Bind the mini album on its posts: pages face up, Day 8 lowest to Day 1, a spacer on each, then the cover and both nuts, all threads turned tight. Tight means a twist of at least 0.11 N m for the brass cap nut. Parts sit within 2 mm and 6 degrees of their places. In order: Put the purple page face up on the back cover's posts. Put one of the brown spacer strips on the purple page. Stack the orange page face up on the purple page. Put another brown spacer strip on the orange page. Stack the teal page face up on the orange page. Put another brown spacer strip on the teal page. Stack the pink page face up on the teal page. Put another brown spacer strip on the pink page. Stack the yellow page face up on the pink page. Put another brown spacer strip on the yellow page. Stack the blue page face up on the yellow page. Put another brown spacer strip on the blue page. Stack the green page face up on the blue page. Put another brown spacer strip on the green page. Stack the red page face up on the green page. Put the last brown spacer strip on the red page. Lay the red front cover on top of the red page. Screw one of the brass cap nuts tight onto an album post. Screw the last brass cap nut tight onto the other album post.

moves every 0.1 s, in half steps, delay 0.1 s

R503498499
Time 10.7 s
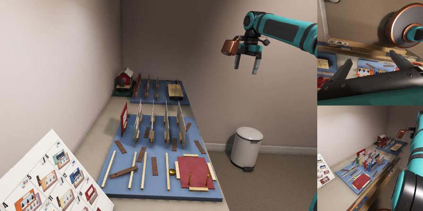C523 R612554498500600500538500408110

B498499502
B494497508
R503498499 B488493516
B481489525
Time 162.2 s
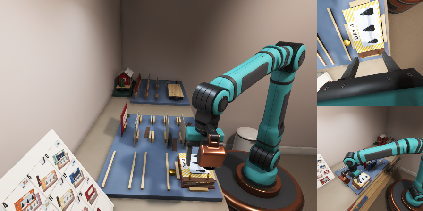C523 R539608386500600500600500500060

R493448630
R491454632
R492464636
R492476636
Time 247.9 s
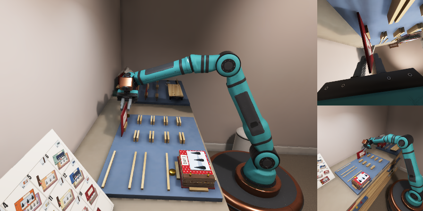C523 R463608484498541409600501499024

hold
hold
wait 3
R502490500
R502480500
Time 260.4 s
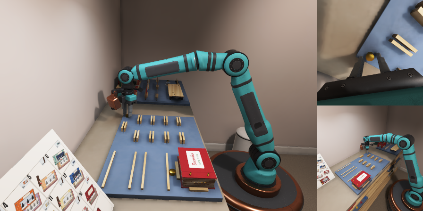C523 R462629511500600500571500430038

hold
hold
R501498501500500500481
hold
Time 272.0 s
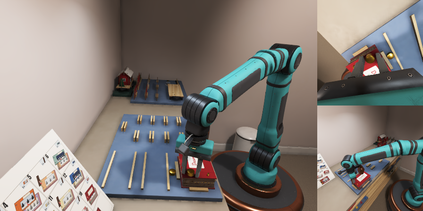C523 R532618381500600500404500527034

R500496502500364500500
R502496502500362500500
R503498503500362500500
R503498502499364502500
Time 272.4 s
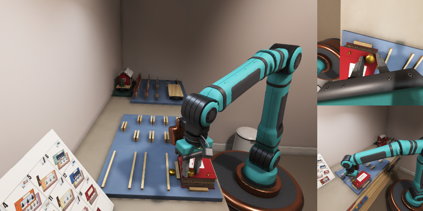C523 R532618381500600500415500447034

R501498501499364501500
R501496502498364501500
R501496502500364500500
R500496502500364500500
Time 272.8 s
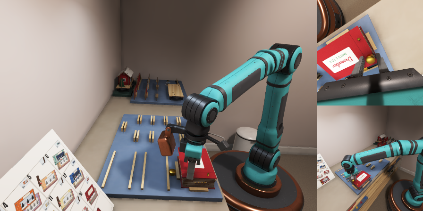C523 R532618381500600500483500402034

R502496502500364500500
R501498502500364500500
R501498503500364500500
R502498501500364500500
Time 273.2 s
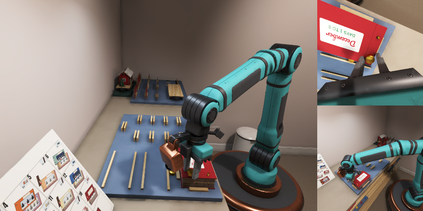C523 R532618381500600500561500421034

R501496502499364498500
R501496502499364498500
R501496504500364500500
R502498502500364500500
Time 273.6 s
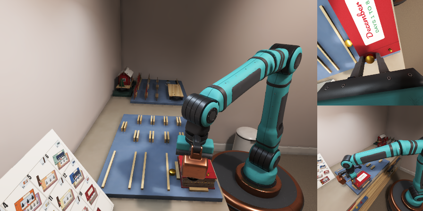C523 R532618381500600500600500493034

R502496502500364500500
R502498501500364500500
R502498501500364500500
R501498501500364500500
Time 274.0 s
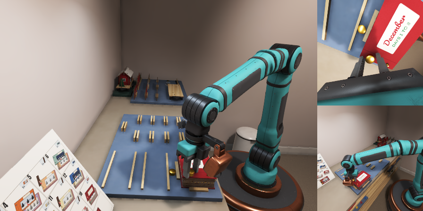C523 R532618381499600500572500569034

R501496502500364500500
R501496502500372500500
R502496502500410500500
R502496502500454500500
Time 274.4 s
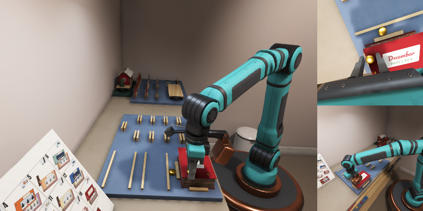C523 R532618381499600500498500600034

hold
R502498502500498500485
R502498502
hold
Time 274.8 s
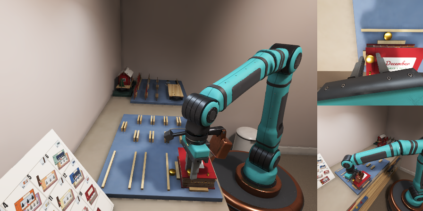C523 R532618381500600500478500598026

hold
R502498502500508500500
R502498502500544500493
R502498502500586500500
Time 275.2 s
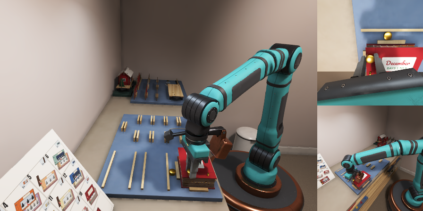C523 R532618381500600500481500598024

R502498502500618500504
R502498502500628500500
R502498502500630500500
R502498504500630500500
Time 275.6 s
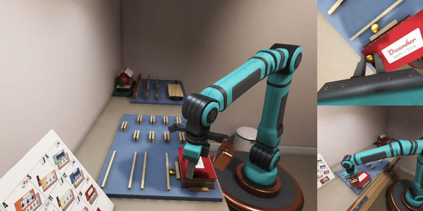C523 R532618381500600500548500588024

R502498503500630500500
R501498504500630500500
R502498504500628500500
R503498503500628500500
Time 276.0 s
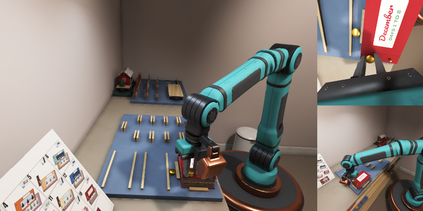C523 R532618381500600500596500527024

R502496502500630500500
R502496504500630500500
R503496503500630500500
R503496503498630501500
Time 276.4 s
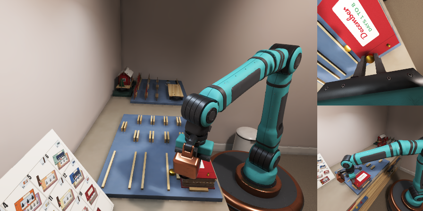C523 R532618381500600500587500450024

R502496503500630500500
R503496503500630500500
R502496504500630500500
R503496503500630500500
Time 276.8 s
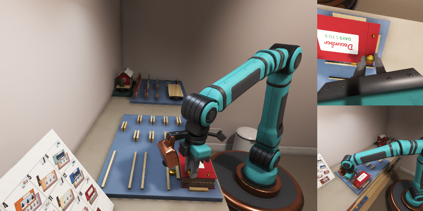C523 R532618381500600500525500403024

R502496502500630500500
R502496502500630500500
R502496501500630500500
R501496502500628500500
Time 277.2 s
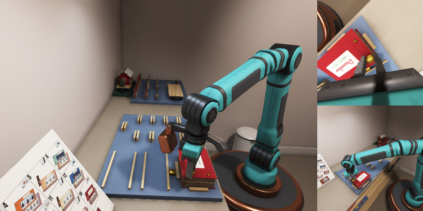C523 R532618381500600500448499414024

R501496502500628500500
R501496501500630500500
R502496501500630500500
R501496503500630500500
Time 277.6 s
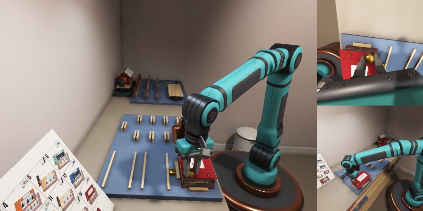C523 R532618381499600500403499477024

R502496502500630500500
R502496502500622500500
R501496502500586500500
hold
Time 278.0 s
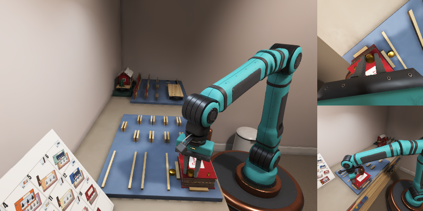C523 R532618381500600500414499551024

hold
hold
hold
R501496502500500500510
hold
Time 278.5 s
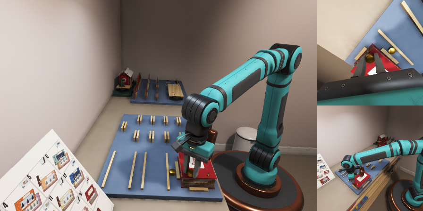C523 R532618381500600500420500560024

hold
hold
R502498503500476500500
R502496503500432500500
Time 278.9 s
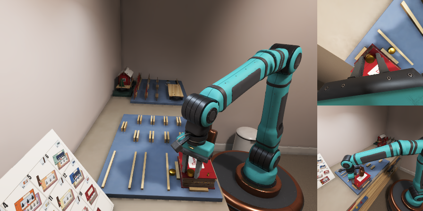C523 R532618381500600500420500560034

R501496502500392500500
R503496501498372501500
R503498501500366500500
R502498502500364500500
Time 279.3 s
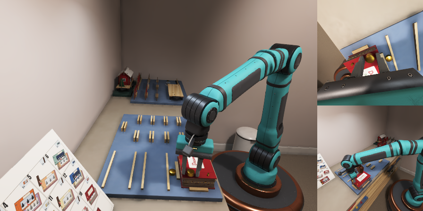C523 R532618381500600500401500511034

R502498502500364500500
R501496503500366500500
R501496503500366500500
R502496501499366502500
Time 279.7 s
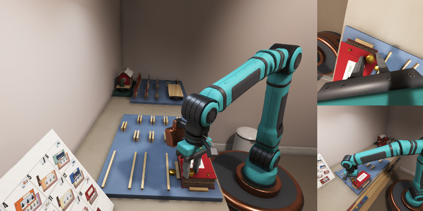C523 R532618381500600500425500434034

R501498502498364501500
R503498501498364501500
R502496501500364500500
R502496502500366500500
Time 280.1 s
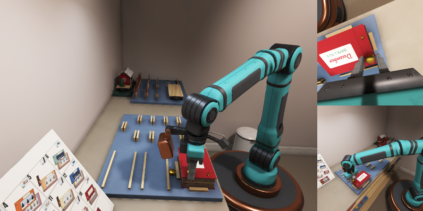C523 R532618381500600500498500400034

R502496502500366500500
R501498503500366500500
R501498503500366500500
R501498501500366500500
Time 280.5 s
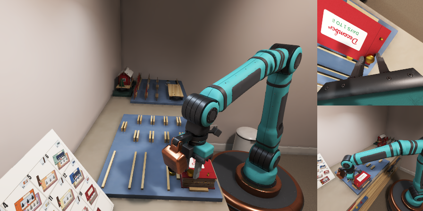C523 R532618381500600500572500431034

R501496502500364500500
R503496501500364500500
R503496504500364500500
R502498502500366498500
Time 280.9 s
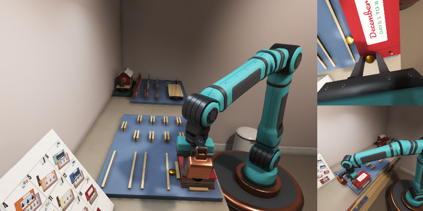C523 R532618381499600500600501507034

R501498502501366498500
R499498502500366500500
R500496503500366500500
R501496502500366500500
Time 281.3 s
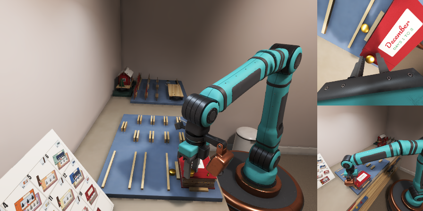C523 R532618381500600500563500578034

R503496501500364500500
R502498501500364500500
R502496502500390500500
R502498502500434500500
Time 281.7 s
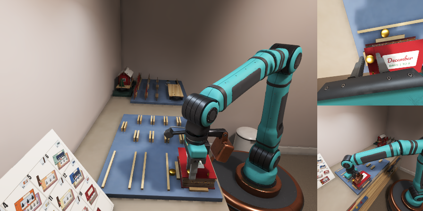C523 R532618381500600500485500599034

hold
hold
R501496503500500500485
hold
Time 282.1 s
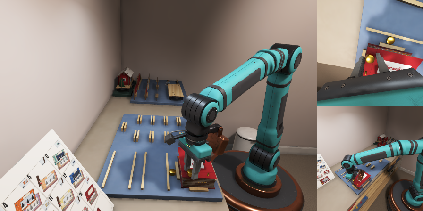C523 R532618381500600500457500590034

hold
hold
R502496501500526500493
R502496501500570500500
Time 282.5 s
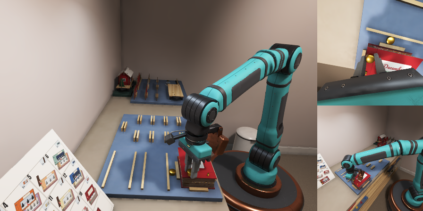C523 R532618381500600500458500591024

R502496501500608500500
R501496502500628500500
R502496502500634500500
R502496502500634500500
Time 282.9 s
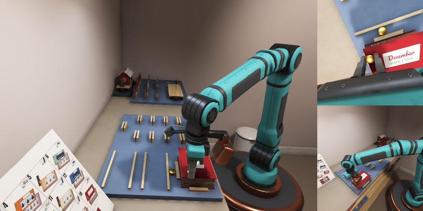C523 R532618381500600500520500598024

R501496504500634500500
R502496503500634500500
R503496503500636500500
R502496504500636500500
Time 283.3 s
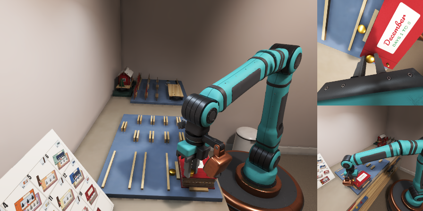C523 R532618381500600500585500552024

R503496504500636500500
R501496502500634500500
R502496504500634500500
R503496504500634500500
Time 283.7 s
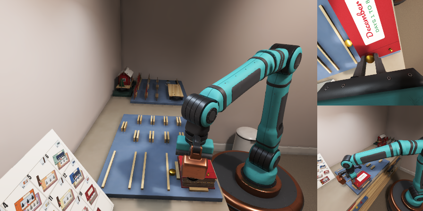C523 R532618381500600500596500472024

R503496503500636500500
R502496503500636500500
R503496503500636500500
R502496504500634500500
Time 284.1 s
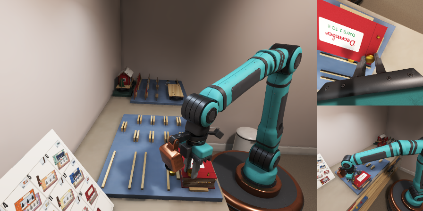C523 R532618381500600500544500410024

R503496503500634500500
R502496502500634500500
R502496502500636500500
R502496501500636500500
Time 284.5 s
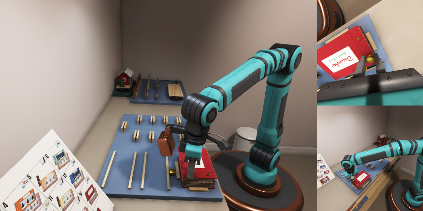C523 R532618381500600500464500407024

R501496502500636500500
R501496502500634500500
R502496501500634500500
R502494501500634500500
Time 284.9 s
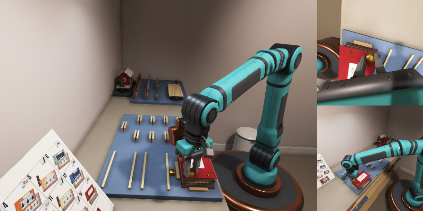C523 R532618381500600500407500463024

R501494502500636500500
R502496502500636500500
R502496502500610500500
R501496502500566500500
